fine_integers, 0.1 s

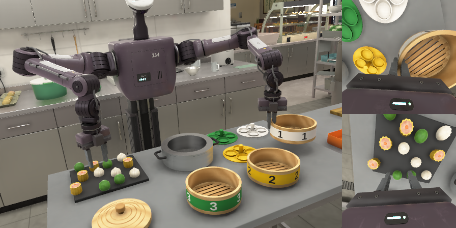R 417 -322 108, -1 0 -100, -34 94 0, 48. L 489 406 104, 0 0 -100, 55 83 0, 7. Base. Camera 1375 -390 584, -88 34 -33, 38 92 -8
41707,-32243,10826,5425,-30889,-21,4818,48884,40639,10449,9024,30085,-38,720,0,0,0

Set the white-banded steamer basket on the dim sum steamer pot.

41714,-32264,10815,5425,-30894,-33,4818,47071,37111,13143,10815,29507,-56,22,2,-2,1
